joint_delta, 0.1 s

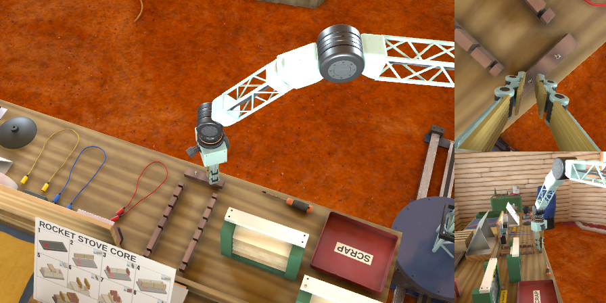R joints -20 78 58 0 44 -18, 972 345 52, 0 0 -100, 61 -79 0, 21. Torso joints 334. Base. Camera 539 1312 1822, 20 -51 -84, -93 -36 0

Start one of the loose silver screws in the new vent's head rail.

R500500499500501500479 B500500500
